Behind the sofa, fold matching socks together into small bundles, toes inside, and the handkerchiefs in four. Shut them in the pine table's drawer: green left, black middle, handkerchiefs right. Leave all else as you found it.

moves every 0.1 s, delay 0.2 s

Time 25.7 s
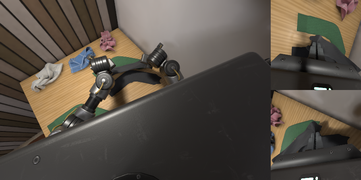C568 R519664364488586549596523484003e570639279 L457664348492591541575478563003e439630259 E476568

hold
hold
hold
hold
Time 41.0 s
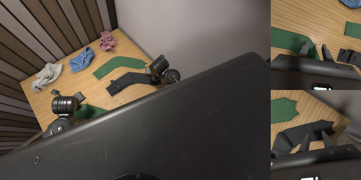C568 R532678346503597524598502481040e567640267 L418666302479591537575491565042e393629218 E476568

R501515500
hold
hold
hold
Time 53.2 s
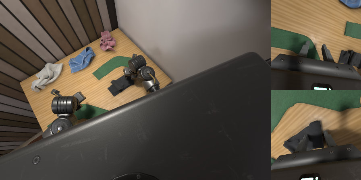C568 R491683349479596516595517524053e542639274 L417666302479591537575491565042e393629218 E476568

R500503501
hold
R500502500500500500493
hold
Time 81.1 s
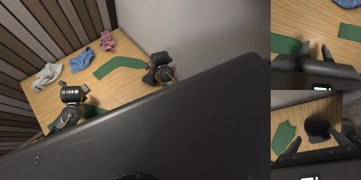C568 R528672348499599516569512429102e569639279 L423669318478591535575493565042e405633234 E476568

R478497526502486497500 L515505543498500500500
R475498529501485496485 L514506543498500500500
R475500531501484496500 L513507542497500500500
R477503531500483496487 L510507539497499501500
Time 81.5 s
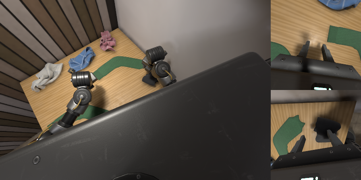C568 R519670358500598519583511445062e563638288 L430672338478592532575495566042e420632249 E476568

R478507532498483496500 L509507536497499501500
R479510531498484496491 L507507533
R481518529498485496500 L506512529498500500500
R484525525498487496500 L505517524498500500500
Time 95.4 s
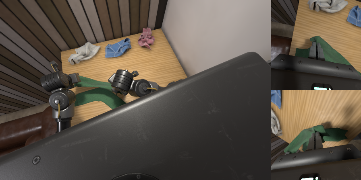C568 R475655319478593529574536443002e558636298 L412655331487586549596499527003e427638234 E476568

hold
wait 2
R500504499499500499500 L499504499
R500508498 L498509497499499500500
R500514495498499498500 L497514495498499500500
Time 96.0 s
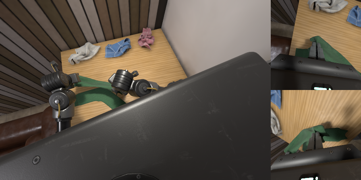C568 R475655319478593529574535443002e558636297 L412655331487586549596499527003e427638233 E476568

R499517493497498497500 L495517492497499500500
R498519490497499496500 L496519490496499499500
R498518488497500496500 L496519488496499499500
R498517486497500496500 L497518487496499499500
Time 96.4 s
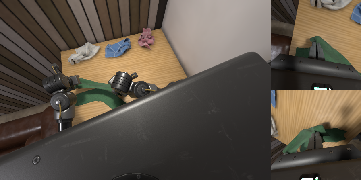C568 R475661316481595526576531442002e557637294 L410661328486588546596500528003e429639231 E476568

R498516486497500497500 L498516486496500499500
R498516485497500496500 L498516485496500499500
R498516484497500496500 L498516484496500499500
R498515484497500496500 L498516484496500499500
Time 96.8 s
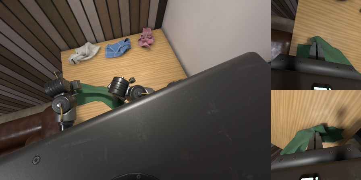C568 R474668311486597522577525441002e555637291 L409668323488591541596500529003e433639228 E476568

R498516485497500496500 L498516485496500499500
R498517485496500495500 L497516486496499499500
R498517486496500495500 L498517486496499499500
R498517487496501495500 L498518486495500498500
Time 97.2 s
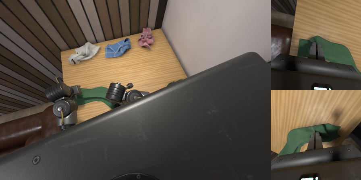C568 R473675305492598518578517440002e552638288 L408675317489593536596500529003e435640224 E476568

R498517489496501495500 L499518488494500498500
R499515491496500495500 L499515491495500499500
R500512494497500496500 L499511494496500499500
L499506497
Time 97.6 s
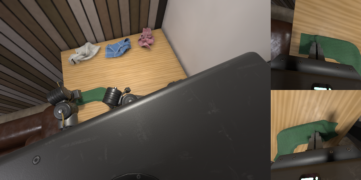C568 R472682300499599512578508438002e548639284 L408682312491595529596500529003e437640223 E476568

R500502499499500499500
hold
L500500500
hold
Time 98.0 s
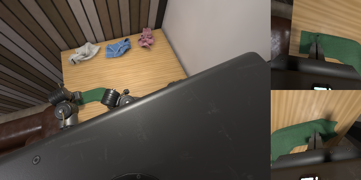C568 R472684299502599510579504438002e547639282 L407684310492596527596500529003e437640223 E476568

hold
R500500500 L500501500
R500501500
L500501500
R501501499500500500510 L499501500500500500510
R503501498 L497501499
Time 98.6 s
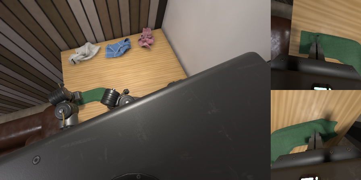C568 R472685299502599510579504438002e547639282 L407685310492596527596500529003e437640223 E476568

R504500497500500500516 L495500499500500500519
R504500497 L494500498
R505500496500500500509 L495500499500500500512
R505500496 L495500498
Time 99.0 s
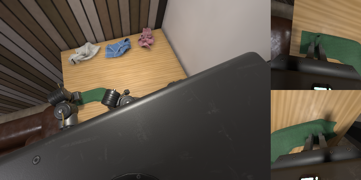C568 R474685298502599510579504438021e549639282 L406685310492596527596500529022e438640224 E476568

R504500496500500500510 L495499499500500500509
R504500496 L494499498
R504500497
L498500499
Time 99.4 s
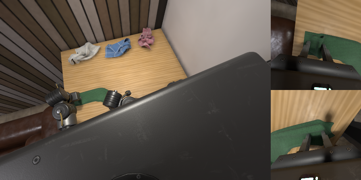C568 R475685296502599510579504438040e551639282 L404685310492596527596500529040e438640224 E476568

hold
hold
hold
R501492501500499503500 L500493500501500501500
R502482503501498507500 L501484500503501501500
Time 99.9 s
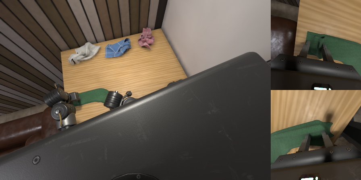C568 R476685296502599510579504438040e551639282 L403685309492596527596500529040e439640224 E476568

R507472508503496511500 L502476499505503501500
R514468514505494512500 L507473498506506501500
R524474521508492509500 L518477495505510502500
R532483526509490505500 L530485493504513502503
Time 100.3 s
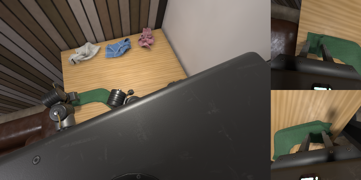C568 R478677298491599512580514442040e560639283 L404678309492595532596499526040e441640223 E476568

R537491528509490502500 L540493491503515502500
R539494528508490500500 L544496490503517502500
R538495528508489499500 L547497490503517502500
R537496528508489499500 L548498491502517502500
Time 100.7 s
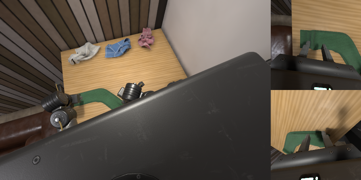C568 R491670308482596522585526455040e577637286 L416672306496592538600501508043e449640214 E476568

R536497528508489499500 L548499491502517502500
R534498528508490498500 L547500492502517502500
R530498527507490496500 L548501492500517501500
R527498526507490495500 L548502492498517501503
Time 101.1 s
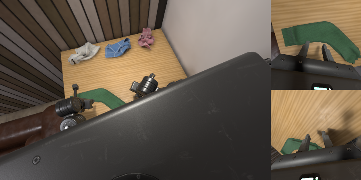C568 R505669319479594529592529472040e589634279 L435671302502591541599505484043e449639205 E476568

R524498526506491494500 L549503494497518500500
R523499526506492494500 L548504495496518500500
R523499526506491493500 L549506495495518499500
R525499526507491492500 L546508494495517499500
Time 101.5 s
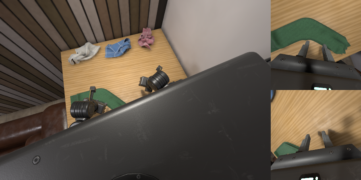C568 R517668330481592534596524487040e590635271 L455672299510592537592506461046e446640204 E476568

R526499528507490491500 L540513495496514498500
R527500528508490490500 L530519496497511498500
R519500520506493493500 L517522497498506498500
R511500512504496496500 L506521498
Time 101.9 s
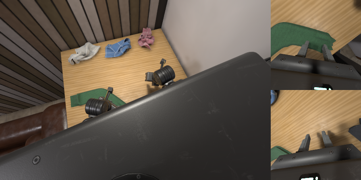C568 R526667340486590540599514503040e589635268 L472677297519594528581502441046e452639206 E476568

R505500505502498498500 L501514499
hold
hold
hold
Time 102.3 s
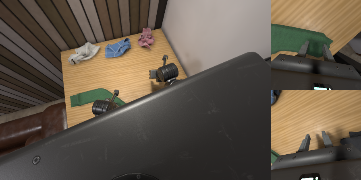C568 R531667345489589544599508509040e590635268 L475684297521594527579500439046e454639205 E476568

hold
L501501501
L502502501
L502503501
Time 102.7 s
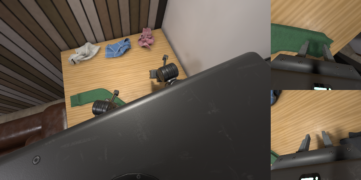C568 R531667345489589544599508509040e590635268 L475684296521594527579500439046e454639205 E476568

L502503501
L502503501
L501503501
L500503501
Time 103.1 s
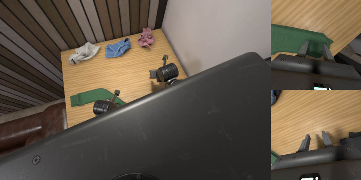C568 R531667345489589544599508509040e590635268 L476685297521594527579500439046e453639206 E476568

L501503501500501500490
L501503500500500500490
L500503500500500500490
hold
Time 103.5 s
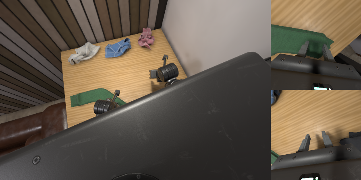C568 R531667345489589544599508509040e590635268 L476686298521594527579500438039e454639206 E476568

L500503500500500501491
hold
L499504500500500500493
L499504500500500500500
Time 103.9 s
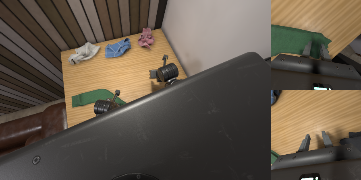C568 R531667345489589544599508509040e590635268 L476686298521594527579500438028e452639206 E476568

L499503500500500500490
hold
L499504500500500500496
hold
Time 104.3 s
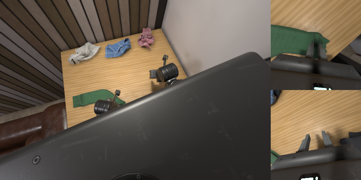C568 R531667345489589544599508509040e590635268 L476686298521594527579500438012e454639206 E476568

hold
hold
hold
hold
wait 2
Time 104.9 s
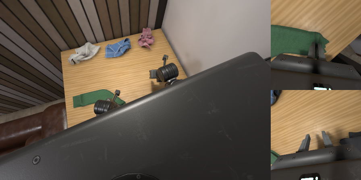C568 R531667345489589544599508509040e590635268 L476686298522594527579500438007e454639206 E476568

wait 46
L497497500500498502500
L494488501501497503500
L489479502503495503500
R499500500 L485474503505493502500
L482473503505492502500
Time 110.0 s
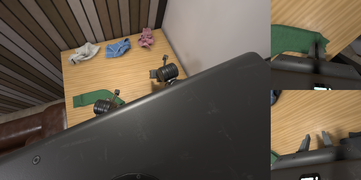C568 R531667345489589544599508509040e590635268 L474681298517594530581503441007e446640207 E476568

L480473504505491501500
L478475506505490499500
L476479506504489498500
L474482506504489497500
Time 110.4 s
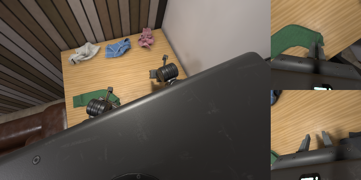C568 R531667345489589544599508509040e590635268 L465669300512591539589508454007e434640208 E476568

L472484506504488497500
L470486506504488497500
L468489507504487498500
L467494507502487498500
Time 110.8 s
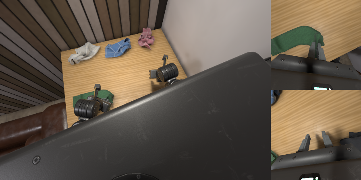C568 R531667345489589544599508509040e590635268 L455663302509589545595506468007e436640206 E476568

L466498507500486498500
L467501507498486498500
L467503507498486499500
L467507507497487498500
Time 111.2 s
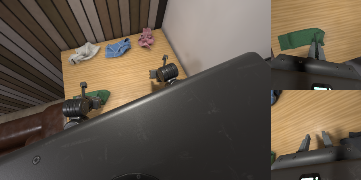C568 R531667345489589544599508509040e590635268 L442662305503588547599503486007e438640207 E476568

L468510506496487498500
L471514506495488498500
L472517505495489499500
L474521505496489498500
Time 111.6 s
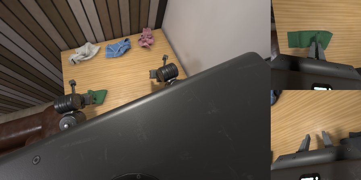C568 R531667345489589544599508509040e590635268 L429666307498591542600500504007e438641212 E476568

L476523505496490498500
L480525504496492498500
L483525503497493499500
L487523502498494499500
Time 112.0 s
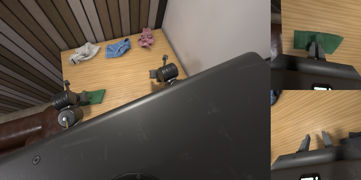C568 R531667345489589544599508509040e590635268 L419675309496593536598498518007e441641217 E476568

L491517502499496499500
L495509501
hold
hold
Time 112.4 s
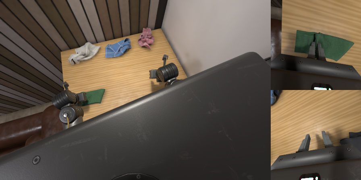C568 R531667345489589544599508509040e590635268 L415682310495594534597497523007e445640220 E476568

hold
L500501499500500500505
L500500500
hold
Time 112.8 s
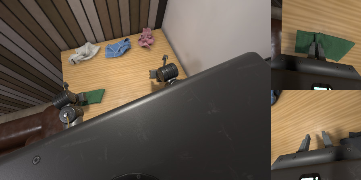C568 R531667345489589544599508509040e590635268 L415682310495594534597497523007e445640220 E476568

hold
L500500500500500500512
L500499500
hold
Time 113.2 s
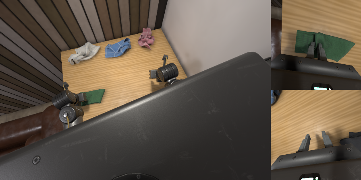C568 R531667345489589544599508509040e590635268 L415682310495594534597497523024e445640220 E476568

L500499500
L500499500
hold
hold
L500491500500500502503
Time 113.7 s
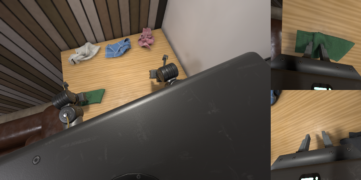C568 R531667345489589544599508509040e590635268 L415682310495594534597497523024e444640220 E476568

L501482501501500504513
L505476502501503506500
L513476505501507506508
L524483508499511506500
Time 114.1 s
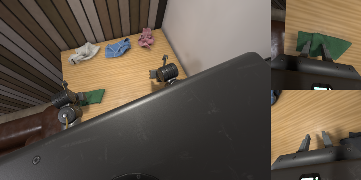C568 R531667345489589544599508509040e590635268 L417674311490593535598503521043e433640217 E476568

L534492511497512505505
L538498513496513504500
L539500514496514504500
L536504513496515503500
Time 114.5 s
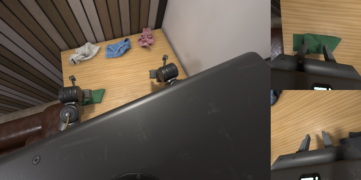C568 R531667345489589544599508509040e590635268 L428671314488593534599510507050e420639222 E476568

L531508510495514503500
L523511507495512502500
L515511506496508501503
L507508503497505500500
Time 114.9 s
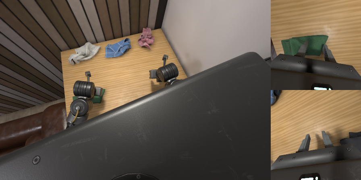C568 R531667345489589544599508509040e590635268 L440674319490595530598514487050e423638230 E476568

hold
hold
hold
hold
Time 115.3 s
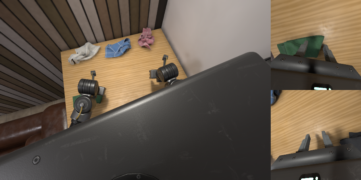C568 R531667345489589544599508509040e590635268 L442676319491596527597514483053e426638231 E476568

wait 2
L501503499
L501507498
L502511496500500501500
L502513495
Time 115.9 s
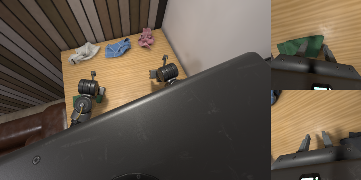C568 R531667345489589544599508509040e590635268 L442677319491596527598514483053e426638231 E476568

L502512496500499501500
L501510496
L501505498
L501502499
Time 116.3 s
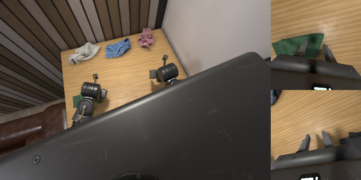C568 R531667345489589544599508509040e590635268 L443682317490596527597515483053e424638230 E476568

hold
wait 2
L500501500
L499502501
L499503501
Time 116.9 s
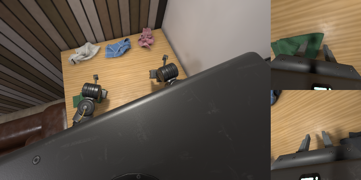C568 R531667345489589544599508509040e590635268 L443683317490596527597515484053e424638229 E476568

L500503501
L500503501
L500502501
L499502500
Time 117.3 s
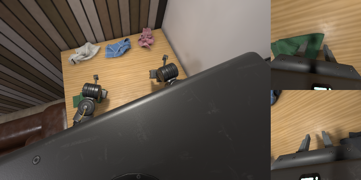C568 R531667345489589544599508509040e590635268 L443684318490596527597515483053e425638229 E476568

L499502500500500500492
hold
hold
L500501500
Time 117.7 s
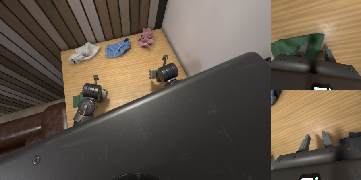C568 R531667345489589544599508509040e590635268 L443685318490596527597515483045e425639229 E476568

L500501500500500500492
hold
L500501500
L500502501
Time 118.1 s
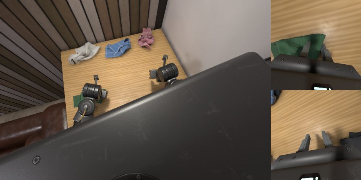C568 R531667345489589544599508509040e590635268 L443685318490596527597515483037e425639229 E476568

L500502501500500500490
L500502501500500500490
L500503500
hold
